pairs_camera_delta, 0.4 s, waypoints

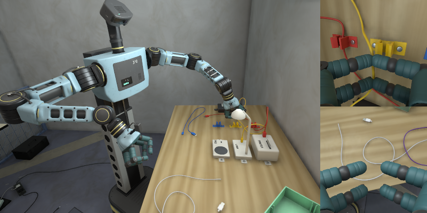R -41 189 652, 69 73 5, -41 43 -80, 16, tips 19 -16 109, 19 16 109, -19 16 109, -19 -16 109. L 444 68 1073, 46 84 29, -86 34 38, 0, tips 19 4 110, 19 -7 110, -19 -6 111, -19 5 110. Base. Camera 617, -11 -90 -43

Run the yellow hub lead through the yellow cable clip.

R: position x=+0 y=+0 z=+0 thumb thumb_x=+0 thumb_y=+0 thumb_z=+1 index index_x=+0 index_y=+0 index_z=+0 middle middle_x=+0 middle_y=+0 middle_z=+1 ring ring_x=+0 ring_y=+0 ring_z=+1 | L: position x=-2 y=+2 z=+0 rotation rx=+1.0 ry=-0.5 rz=-0.6 thumb thumb_x=+0 thumb_y=-8 thumb_z=-6 index index_x=+0 index_y=+11 index_z=-8 middle middle_x=+0 middle_y=+12 middle_z=-10 ring ring_x=+0 ring_y=-10 ring_z=-8 | base forward=+0 left=+0 turn_left=+0.0
